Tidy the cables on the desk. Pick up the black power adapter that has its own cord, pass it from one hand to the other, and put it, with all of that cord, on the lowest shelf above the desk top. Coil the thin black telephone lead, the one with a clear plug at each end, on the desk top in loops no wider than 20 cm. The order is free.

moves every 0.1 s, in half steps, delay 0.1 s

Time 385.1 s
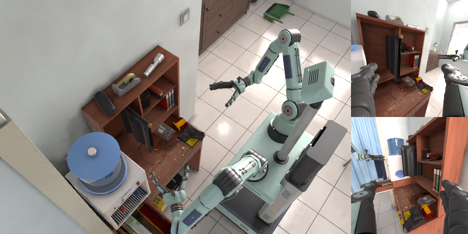C558 R560897538413507451452513587152t500408677i515590678m485590678e650808572 L484875396480507598597485521152t500592677i515409678m485409678e547802358

hold
L502504504t500496500i500504500m500504500
L505512511498496499500t500493500i500508500m500508500
L507526522498492499500t500490500i500510500m500510500
L513538535497488501500t500489500i500510500m500510500
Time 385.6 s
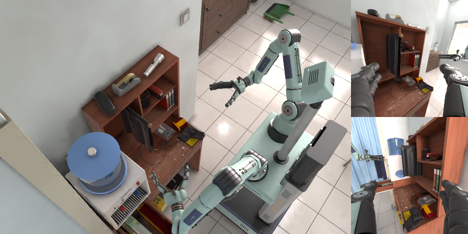C558 R560897538413507451452513587152t500408677i515590678m485590678e650808572 L485878398477508597596485524145t500585677i515417678m485417678e547801358

L515552549496486499500t500490500i500510500m500510500
L516564559492484497500t500492500i500511500m500511500
L514572565492482497500t500494500i500511500m500511500
L512574568492482497500t500495500i500511500m500511500
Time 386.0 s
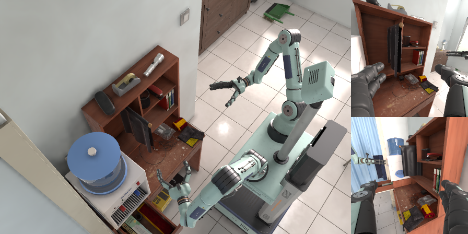C558 R560897538413507451452513587152t500408677i515590678m485590678e650808572 L488891410466511593592485535122t500574677i515430678m485430678e544802359

L507576568491482496500t500494500i500511500m500511500
L505574568491482496500t500493500i500511500m500511500
L501574570491484496500t500492500i500511500m500511500
L496574570489484498500t500492500i500504500m500504500
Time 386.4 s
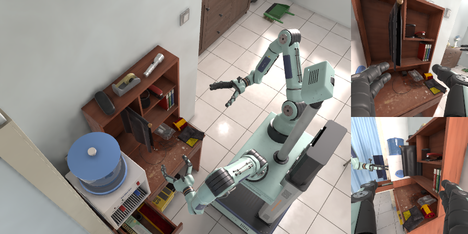C558 R560897538413507451452513587152t500408677i515590678m485590678e650808572 L488907425455517588587485547101t500566677i515443678m485443678e537809358

L491574571488484497500t500491500i500505500m500505500
L488574571488486497500t500491500i500504500m500504500
L487574573488486497500t500496500i500500499m500500499
L482574573489486498500t500494500i500508500m500508500
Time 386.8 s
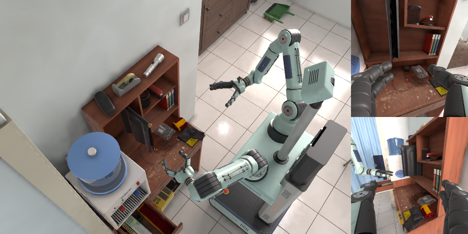C558 R560897538413507451452513587152t500408677i515590678m485590678e650808572 L486924440446524581581488557087t500557677i515447678m485447678e523822360

L480574573489488498500t500502500i500501500m500501500
L476574571488488497500t500499499e433576542
L473572571488488497500t500498500i500501500m500501500e438574549
L473570571488488499500i500499500m500499500
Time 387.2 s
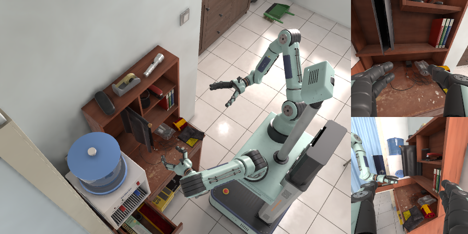C558 R560897538413507451452513587152t500408677i515590678m485590678e650808572 L481940456440530574576491565084t500556677i515449678m485449678e509839368

L471570572488488499500t500497500
L469570571488490497500
L467568570489490498500e459564578
L464568567490490500500e465566573
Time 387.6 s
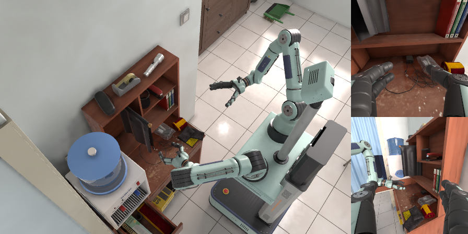C558 R560897538413507451452513587152t500408677i515590678m485590678e650808572 L474955471436536567571496570081t500553677i515449678m485449678e498854384

L461572565493492503500
L459572561498494503500
L461568551501496506500
Re500500500 L463560540504498508500e494578530
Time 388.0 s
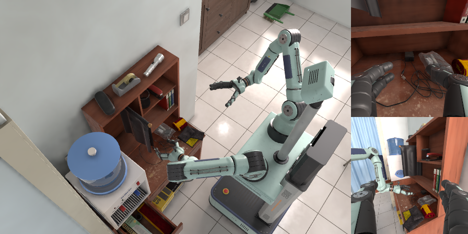C558 R560897538413507451452513587152t500408677i515590678m485590678e650808572 L466970484432536564568500573081t500553677i515449678m485449678e493870397

L470546526504498508500e498566518
L480530515504500505500e500544510
L490514508503500502500e501520503
L496504502
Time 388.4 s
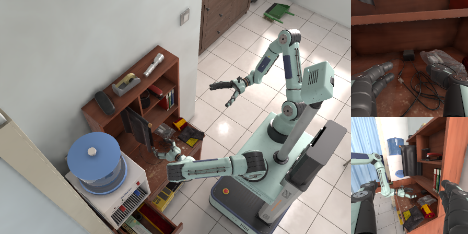C558 R560897538413507451452513587152t500408677i515590678m485590678e650808572 L461977489430531564568500574081t500553677i515449678m485449678e493880400

L498502499
hold
hold
L489500509499502502500t500498500i500502500m500502500
L475502522498502503500t500495500i500505500m500505500
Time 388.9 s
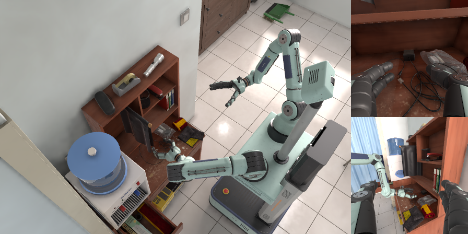C558 R560897538413507451452513587152t500408677i515590678m485590678e649808573 L460978489430531565568500573081t500552677i515449678m485449678e493881401

L457506539494502506500
L444508551490504508500t500495500i500505500m500505500e497504547
L436508556490504508500t500495500i500505500m500505500e499506545
L440508553492502504500t500495500i500505500m500505500e500510546
